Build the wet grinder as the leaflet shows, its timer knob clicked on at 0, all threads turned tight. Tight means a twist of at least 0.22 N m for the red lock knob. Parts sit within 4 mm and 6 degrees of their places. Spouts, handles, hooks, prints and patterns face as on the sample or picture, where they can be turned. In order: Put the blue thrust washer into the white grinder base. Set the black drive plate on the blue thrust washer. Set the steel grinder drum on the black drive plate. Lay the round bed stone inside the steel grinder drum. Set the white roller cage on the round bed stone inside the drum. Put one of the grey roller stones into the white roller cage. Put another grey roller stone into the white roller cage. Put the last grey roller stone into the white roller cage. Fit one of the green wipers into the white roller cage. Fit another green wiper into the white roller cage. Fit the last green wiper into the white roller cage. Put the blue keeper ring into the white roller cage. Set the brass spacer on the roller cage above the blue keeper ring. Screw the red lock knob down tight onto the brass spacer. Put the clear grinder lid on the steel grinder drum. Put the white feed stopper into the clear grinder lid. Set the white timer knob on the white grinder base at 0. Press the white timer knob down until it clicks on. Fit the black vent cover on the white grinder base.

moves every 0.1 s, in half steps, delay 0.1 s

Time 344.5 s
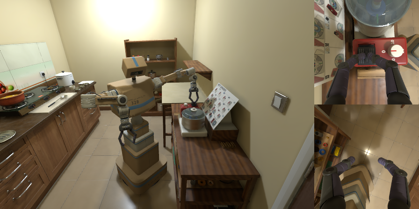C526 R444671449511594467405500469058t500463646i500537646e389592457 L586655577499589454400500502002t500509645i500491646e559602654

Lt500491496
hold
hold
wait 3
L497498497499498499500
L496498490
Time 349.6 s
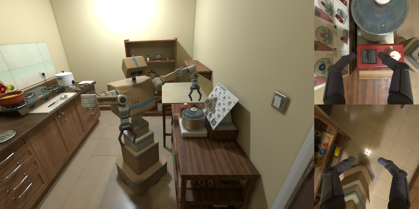C526 R444671449511594467405500469058t500463646i500537646e389592457 L590643572499588453400500501058t500538646i500463647e559591645

L535434479
L523454487i500499500
L510478493499500499500
L501490499
hold
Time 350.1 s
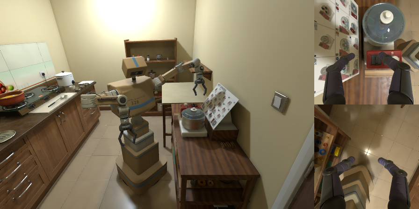C526 R444671449511594468405500469058t500463646i500537646e389592457 L597631568499588453400500501060t500539646i500462647e557582636

hold
hold
hold
L497500503
hold
hold
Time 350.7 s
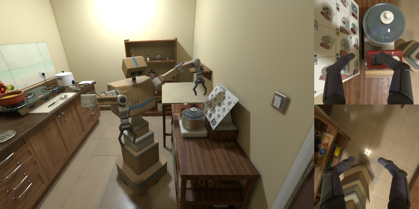C526 R444671449511594468405500469058t500463646i500537646e389592457 L597631569500588453400500501060t500539646i500462647e557582637

L497498500
hold
hold
hold
hold
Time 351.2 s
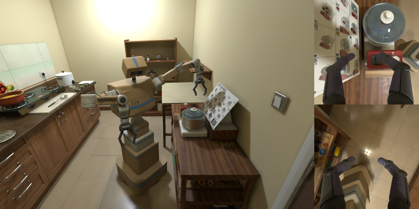C526 R444671449511594468405500469058t500463646i500537646e389592457 L597631568500588453400500501060t500539646i500462647e557582637

hold
hold
hold
hold
hold
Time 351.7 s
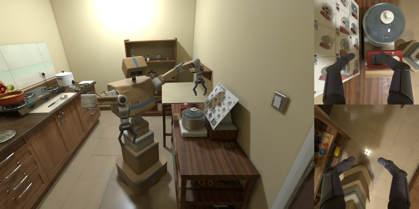C526 R444671449511594468405500469058t500463646i500537646e389592457 L597631568500588453400500501060t500539646i500462647e557582637

done
